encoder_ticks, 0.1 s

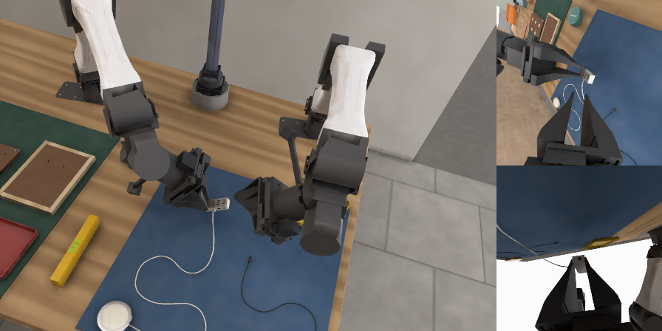R joints 34 29 88 27 45 -43, 412 58 932, -6 81 -58, -100 -5 3, 19. L joints 5 36 64 80 44 15, 432 135 1002, -6 -71 -70, -19 69 -69, 19. Camera 896 133 1621, -66 0 -75, -12 99 11
2436,2380,3050,2359,2561,1564,19,2108,2457,2773,2957,2551,2219,19

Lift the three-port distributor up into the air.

2390,2376,3056,2374,2457,1494,9,2140,2514,2699,2960,2535,2266,19
